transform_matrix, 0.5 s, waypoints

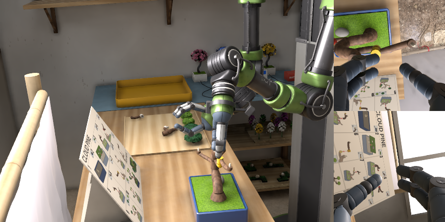R 536 14 250, 99 -11 9, -9 -5 99, 22, tips 0 -20 145, 12 19 147, -12 19 147. L 540 260 249, 10 -2 -99, 53 85 3, 30, tips 0 24 145, 12 -23 147, -12 -24 147. Base. Camera 1070 1118 734, -38 -86 -34, -90 43 -6
right matrix: 0.107 -0.093 0.990 0.536 0.993 -0.046 -0.111 0.014 0.056 0.995 0.088 0.250; gripper: 0.022; thumb: 0.000 -0.020 0.145; index: 0.012 0.019 0.147; middle: -0.012 0.019 0.147
left matrix: -0.841 0.533 0.098 0.540 0.533 0.846 -0.021 0.260 -0.094 0.034 -0.995 0.249; gripper: 0.030; thumb: 0.000 0.024 0.145; index: 0.012 -0.023 0.147; middle: -0.012 -0.024 0.147
base: 0.000 0.000 0.000

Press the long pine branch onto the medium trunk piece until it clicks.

right index: 0.012 0.018 0.147; middle: -0.012 0.020 0.146
left matrix: -0.455 0.888 0.072 0.524 0.877 0.461 -0.138 0.250 -0.155 0.001 -0.988 0.252; gripper: 0.027; thumb: 0.000 0.023 0.146; index: 0.012 -0.021 0.146; middle: -0.012 -0.021 0.147
base: 0.000 0.000 -0.001
